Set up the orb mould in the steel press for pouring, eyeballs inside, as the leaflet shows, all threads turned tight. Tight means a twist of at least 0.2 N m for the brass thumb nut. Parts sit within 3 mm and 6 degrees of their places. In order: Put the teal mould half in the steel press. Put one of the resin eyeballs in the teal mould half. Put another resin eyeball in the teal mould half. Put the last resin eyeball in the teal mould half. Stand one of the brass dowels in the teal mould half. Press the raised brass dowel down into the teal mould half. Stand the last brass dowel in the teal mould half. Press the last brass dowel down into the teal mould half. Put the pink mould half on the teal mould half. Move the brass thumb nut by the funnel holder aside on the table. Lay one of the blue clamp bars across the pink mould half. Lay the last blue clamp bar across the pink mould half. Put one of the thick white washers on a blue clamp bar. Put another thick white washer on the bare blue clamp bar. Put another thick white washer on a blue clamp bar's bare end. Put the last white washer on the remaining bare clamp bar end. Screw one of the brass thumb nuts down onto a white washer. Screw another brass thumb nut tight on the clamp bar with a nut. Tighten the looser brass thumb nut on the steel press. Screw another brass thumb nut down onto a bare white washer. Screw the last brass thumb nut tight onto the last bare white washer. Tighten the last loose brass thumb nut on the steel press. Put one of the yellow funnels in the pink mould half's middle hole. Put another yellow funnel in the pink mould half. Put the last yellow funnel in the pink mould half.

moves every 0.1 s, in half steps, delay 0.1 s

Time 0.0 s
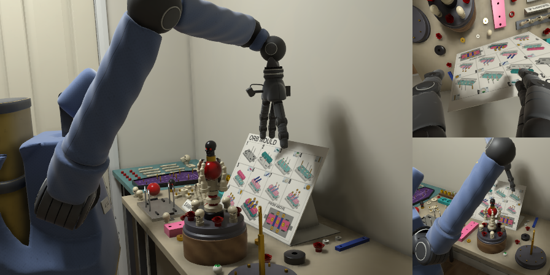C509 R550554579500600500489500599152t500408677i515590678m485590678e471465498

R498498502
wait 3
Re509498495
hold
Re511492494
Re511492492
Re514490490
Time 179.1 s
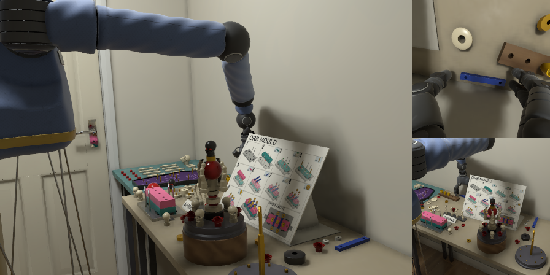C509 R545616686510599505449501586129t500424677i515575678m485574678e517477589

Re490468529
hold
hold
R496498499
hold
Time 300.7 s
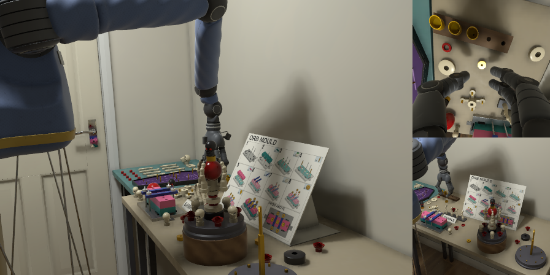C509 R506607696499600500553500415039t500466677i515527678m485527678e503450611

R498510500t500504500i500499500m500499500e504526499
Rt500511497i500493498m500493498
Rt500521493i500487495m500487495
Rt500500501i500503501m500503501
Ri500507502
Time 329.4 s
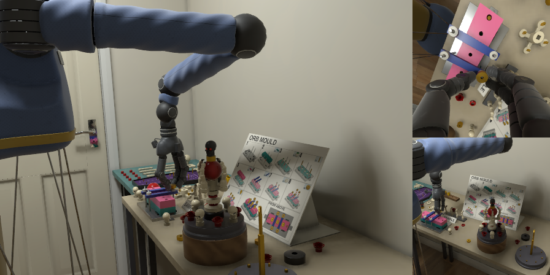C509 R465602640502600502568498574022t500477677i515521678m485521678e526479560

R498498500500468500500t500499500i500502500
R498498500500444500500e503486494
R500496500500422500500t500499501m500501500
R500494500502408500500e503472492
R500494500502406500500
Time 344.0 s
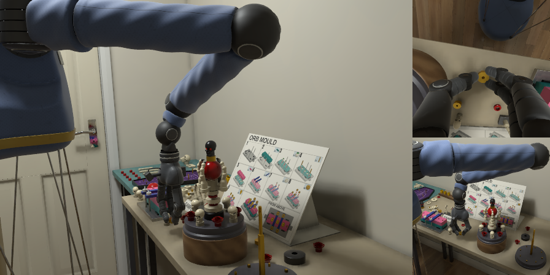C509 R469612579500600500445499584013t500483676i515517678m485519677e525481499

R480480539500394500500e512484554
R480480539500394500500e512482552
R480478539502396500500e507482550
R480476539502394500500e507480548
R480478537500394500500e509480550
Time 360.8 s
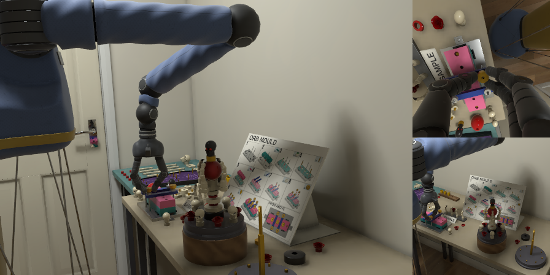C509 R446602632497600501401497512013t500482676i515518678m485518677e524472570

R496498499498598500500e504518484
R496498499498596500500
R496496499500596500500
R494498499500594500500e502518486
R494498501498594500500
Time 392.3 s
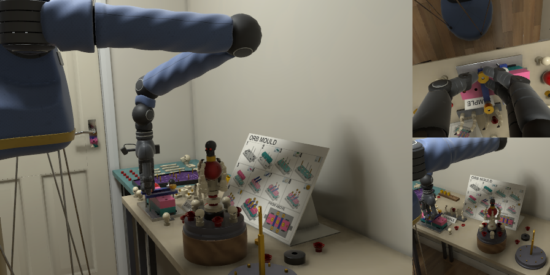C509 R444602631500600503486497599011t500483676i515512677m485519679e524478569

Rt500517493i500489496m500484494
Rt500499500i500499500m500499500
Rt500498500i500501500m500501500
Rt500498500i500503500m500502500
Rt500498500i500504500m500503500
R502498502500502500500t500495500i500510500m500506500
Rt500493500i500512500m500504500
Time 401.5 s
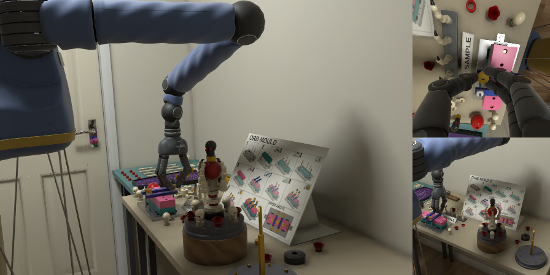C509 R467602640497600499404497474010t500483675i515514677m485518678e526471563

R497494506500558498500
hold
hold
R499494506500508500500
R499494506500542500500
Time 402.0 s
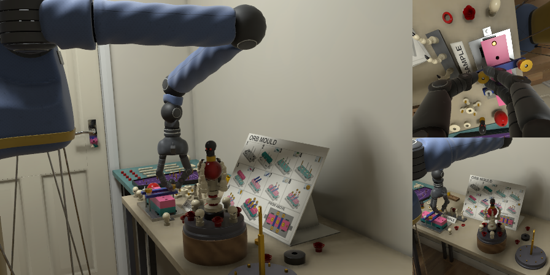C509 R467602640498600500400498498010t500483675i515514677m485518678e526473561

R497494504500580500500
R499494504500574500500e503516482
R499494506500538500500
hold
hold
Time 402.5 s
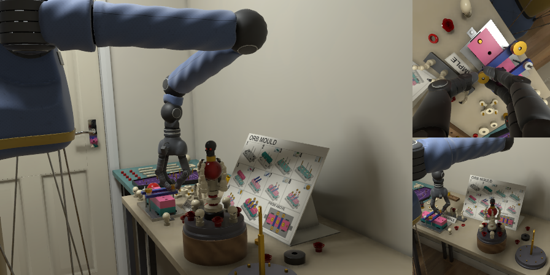C509 R467602639497600501409497540010t500483675i515513677m485518678e526476559

R499494506500542500500
R499494506500584500500
R499494506500576498500
R499494506500538498500
R501494508500512500500t500529485i500481491m500470485
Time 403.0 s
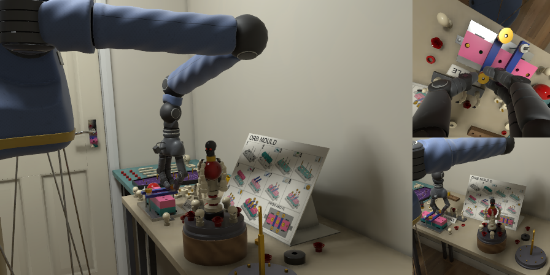C509 R466602639498600502433498574010t500483675i515512677m485519678e526480557

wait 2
Rt500521490i500487494m500477490
Rt500506498i500496499m500493498
Rt500499500i500501500m500501500
Rt500498500i500502500m500502500
Rt500498500i500504500m500503500
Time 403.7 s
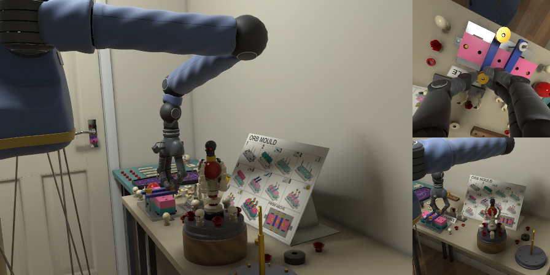C509 R466602639498600502434497575013t500481676i515513677m485520678e526480557

Rt500497500i500506500m500504500
Rt500495500i500511500
Rt500493501i500512501m500502500
Rt500497501i500510501
Ri500504501
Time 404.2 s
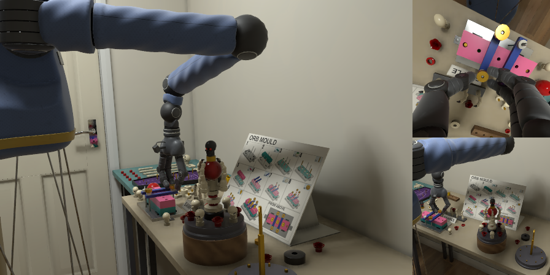C509 R467602640498600502435497576026t500475676i515523677m485525678e526480557

Ri500499500
hold
hold
hold
Ri500499500
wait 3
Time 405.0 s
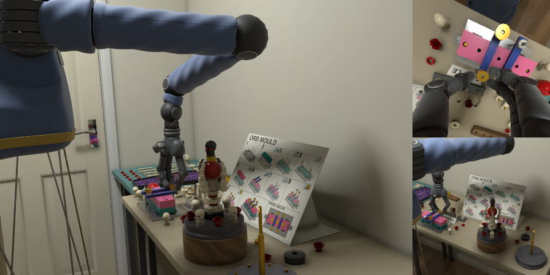C509 R467602640498600502435497576028t500474677i515525678m485524678e526480557

R496500499t500505500i500495500m500495500
hold
Rt500505500i500495500m500495500
Rt500505500i500495500m500495500
Rt500505500i500499500m500495500
Rt500500499m500494500
R498498500500504498500t500508497i500493498m500494498
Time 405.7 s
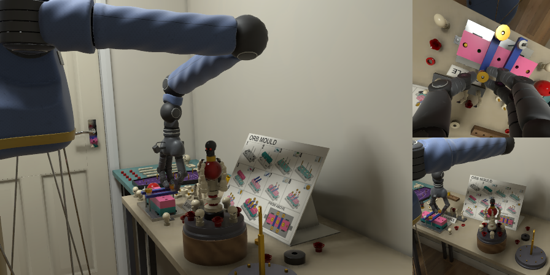C509 R467602640498600502435497576017t500480677i515520679m485518679e526480557

R496498499500526500500t500520491i500483494m500485494e501500494
R496498499500544500500t500526488i500479491m500481491
R496498499500534500500i500481492
Rt500527487i500478491m500482492
Rt500529485i500476490m500480491
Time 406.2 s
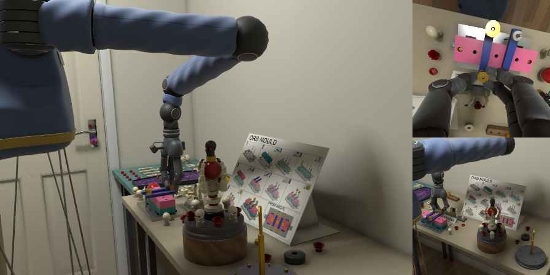C509 R467602639499600503453497588012t500482676i515518678m485515677e526481556

Rt500532482i500474488m500477489
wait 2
R496496501498540500500
R494496501498576500500
R496496501500562500500
R498496502500528500500
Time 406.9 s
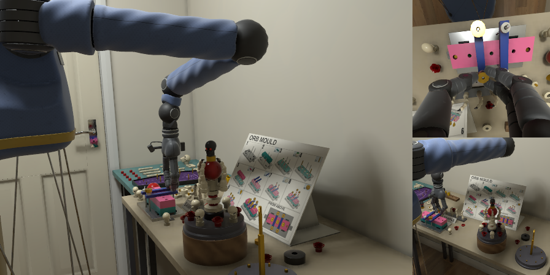C509 R466602639499600503487497599010t500484675i515515677m485517678e526484555

Ri500478490m500474488
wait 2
Rt500519491i500487494m500483493
Rt500503499i500498499m500497499
Rt500499500i500501500m500501500
Rt500498500i500502500m500502500
Rt500497500i500504500m500503500
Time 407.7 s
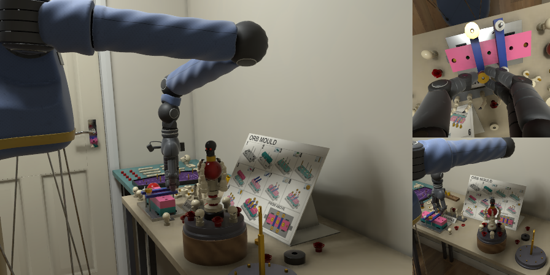C509 R466602639499600503490497599013t500482676i515516677m485519678e526484555

Rt500495500i500506500m500505500
R500498502t500494500i500507500m500505500
Ri500507501m500503500
Rt500498501
Rt500499501i500501501
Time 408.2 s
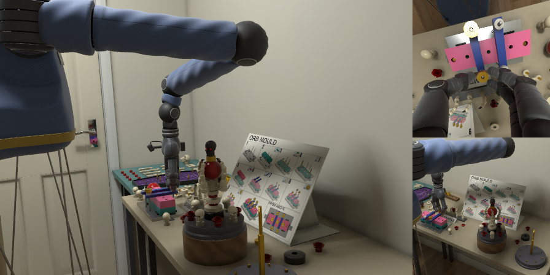C509 R466602639499600503491497600026t500475676i515524678m485524678e526484555

hold
Ri500499500
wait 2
R498498502500476498500i500499500e502454516
R498498502500452498500e503434523
R499496504500438500500
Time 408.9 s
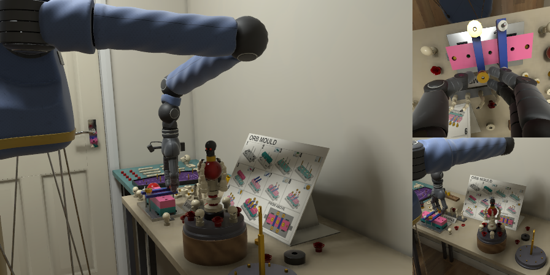C509 R466602639500600503479497598028t500474677i515524678m485524678e526481557

R500498502500436502500
R500498500500440500500
R498498500500450500500t500505500i500495500m500496500e502484500
R498498502500472500500i500494500m500495500
R497496504500490500500t500505500
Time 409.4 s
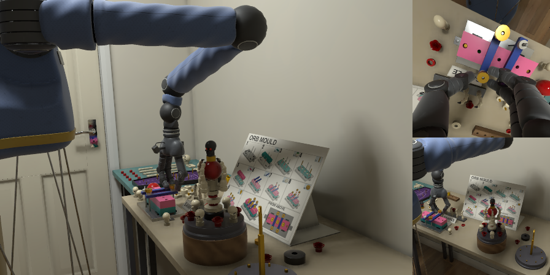C509 R467602639498600502434498575024t500476677i515522678m485523678e526473560

Rt500505500i500499500m500495500
Rt500505500m500495500
Rt500500499m500495500
Rt500507497i500493497m500496498
Rt500520491i500482493m500486494
Rt500526488i500479491m500481491
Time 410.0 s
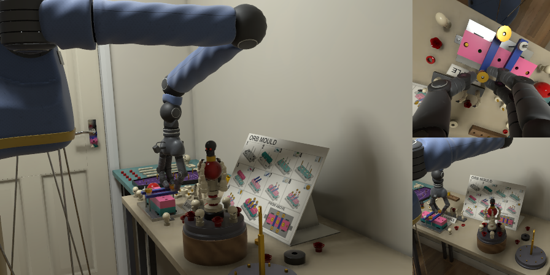C509 R466602640498600502433497574016t500480676i515519678m485518678e526473560

Ri500481492
Rt500527486i500479491m500480491
Rt500529485i500476490m500478490
Rt500532482i500474488m500475488
hold
Rm500476489
R496496501500508500500t500532483
R496496499500540500500
R496496499500574500500
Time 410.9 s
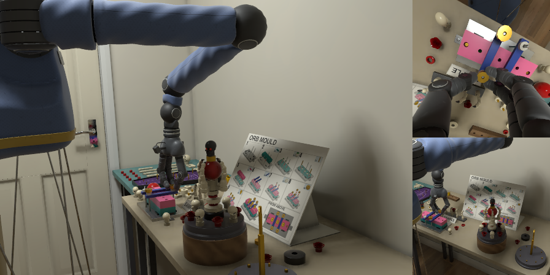C509 R467602640498600502434497575012t500482676i515518677m485516677e526473560

R494496501500572500500e502516488
R496496501500538500500
hold
hold
R498496502498540500500
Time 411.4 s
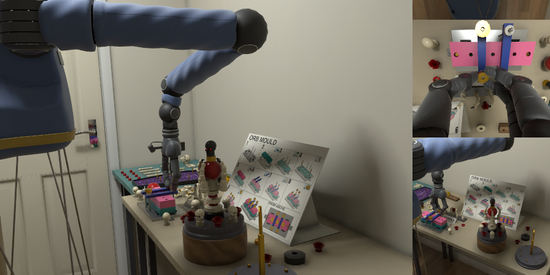C509 R466602639499600503470497595010t500483675i515515677m485516677e526476558

R496496501498576500500
R498496502500564500500i500478490m500474488
R500496502500528498500i500480491
Ri500482492m500471487
R504496503500504500500
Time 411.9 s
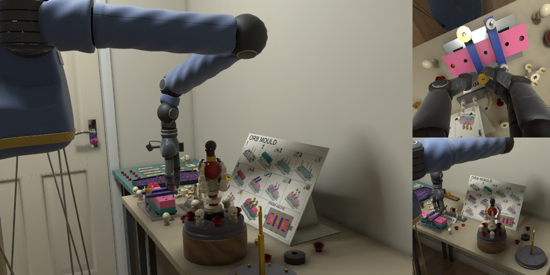C509 R465602639500600503506497600010t500483675i515512676m485519678e526479558

hold
Rm500470486
Rt500527486i500485493m500474488
Rt500512495i500494497m500489496
Rt500499500i500501500m500500501
Rt500498500i500502500m500502500
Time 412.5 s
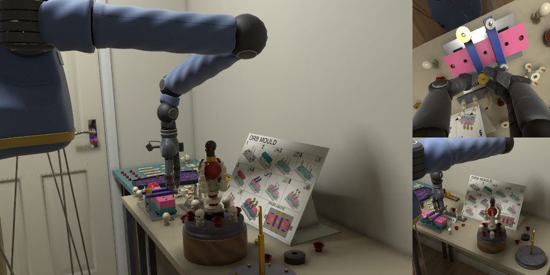C509 R465602639500600503507497600011t500483676i515512677m485520678e526479557

R504498503t500497500i500503500m500503500
Rt500497500i500504500m500504500
Rt500495500i500510501m500504500
Rt500495500i500512501m500502500
Rt500497500i500511501
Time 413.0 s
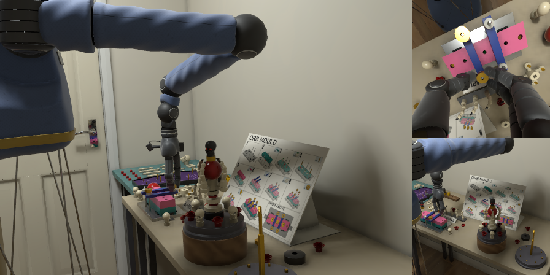C509 R465602640500600503508497600020t500477676i515517677m485524678e526479557

Ri500506501
Ri500500501
Ri500498500
hold
hold
R498498502500476500500e500488502
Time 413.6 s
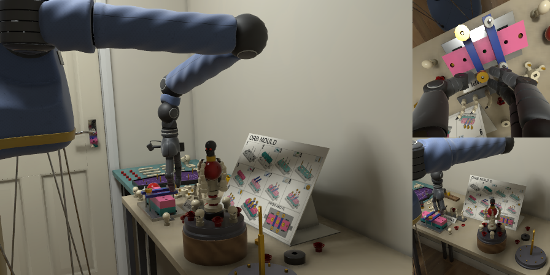C509 R466602639500600503508497600028t500474676i515525678m485525678e526479557

R498498500500454500500
R500496502500442500500
R500496502500440500500
R500498502500444498500
R498498502500454498500t500503501i500496500m500495500
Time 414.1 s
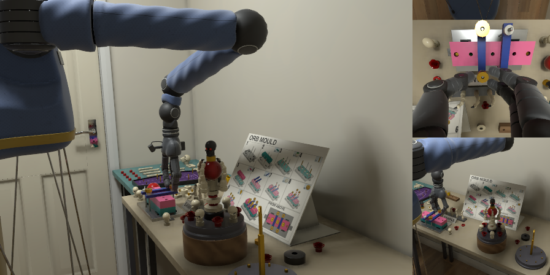C509 R466602639499600502461497592028t500474676i515525678m485525678e526476558

R498498502500472500500t500504501i500495500m500494500
Rt500504500
Rt500506500i500495500m500494500
Rt500506500i500495500m500494500
Ri500499500m500499500
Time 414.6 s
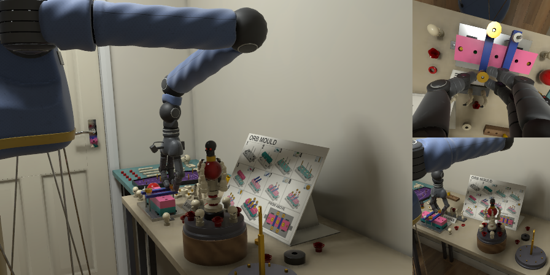C509 R466602640499600502450497586017t500479677i515520678m485519679e526475559

Rt500512495i500491497m500490496
Rt500524488i500481492m500480491
Rt500533480i500473487m500472486
Rt500532482
Rt500532482i500472487m500474488
hold
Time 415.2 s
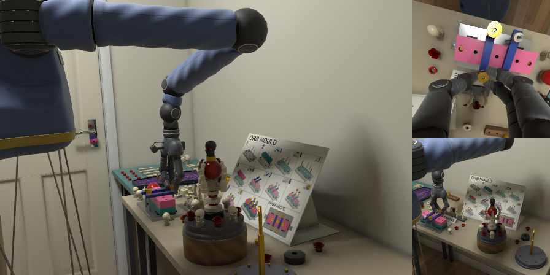C509 R466602639499600502450497587011t500483676i515518678m485515677e526475558

hold
R496496501500524500500e501498496
R494496501500544500500
R496496501500536500500
hold
hold
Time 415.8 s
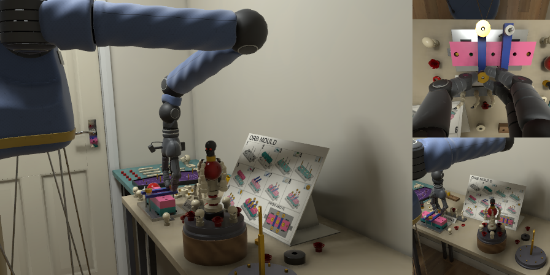C509 R466602639499600503470497595010t500483676i515516677m485515677e526476558

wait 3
R498494502
hold
hold
Rt500517493i500487495m500486495
Rt500501500i500499500m500499500
Rt500499500i500501500m500501500
Rt500498500i500503500m500502500
Rt500497499i500503499m500503499
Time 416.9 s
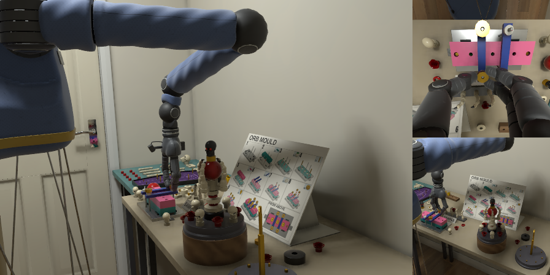C509 R466602639499600503470497595015t500481677i515518678m485517678e526476558

Rt500495499i500506499m500507499
R498498502t500494500i500506500m500508500
Rm500505501
Rt500498501i500502501
hold
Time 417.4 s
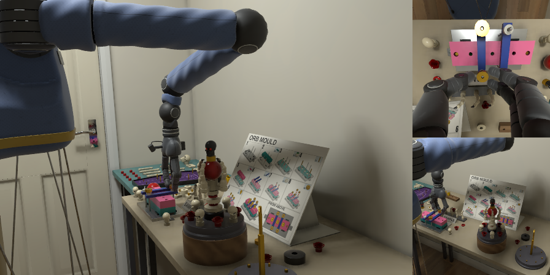C509 R466602640499600503470497595028t500474677i515525678m485525678e526476558

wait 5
R496500499
hold
hold
hold
R498484502
R498472502t500498500i500501500m500501500
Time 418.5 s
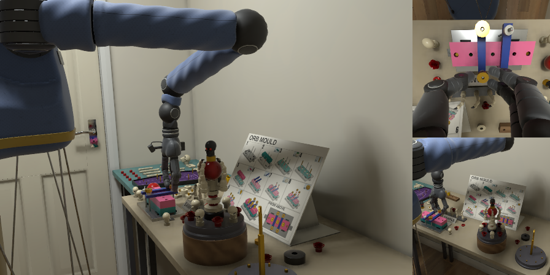C509 R466602639499600503470497595028t500474677i515525678m485525678e526476558

R500460502498496500500
R504458501498488500500
R525468496500474500500
R547482485500458500500
R565494470500442500500
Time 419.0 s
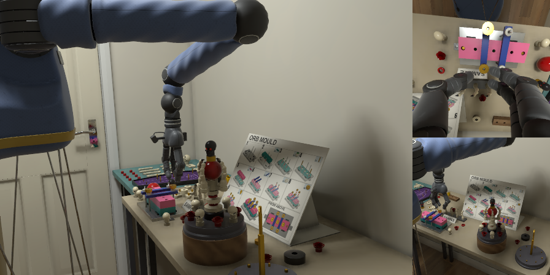C509 R472593638499600502453497588031t500472677i515526678m485526679e528468553

R573500457500430498500e509466431
R573502446500424498500
R570502442500422498500
R564504437500422498500
R561506432500422498500e500476423
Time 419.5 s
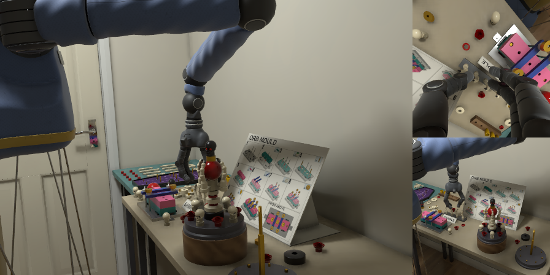C509 R489594625498600501411498545031t500472677i515526678m485526679e529462538

R559506432500422498500e497474429
R559506430498420498500e495480428
R557508430500422498500e493482428
R556508426500422498500e491482426
R554506425500422498500e490478434
